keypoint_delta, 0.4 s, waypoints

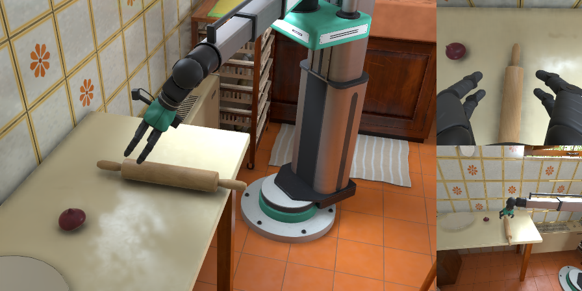R -204 730 1069, -54 84 1, 12 7 99, 91, tips 18 -53 146, 18 54 146, -18 54 146, -18 -54 146. Camera 1705, 0 56 83, 100 0 0

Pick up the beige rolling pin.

R501515500498498500497498500t500500500i500500500m500500500r500500500
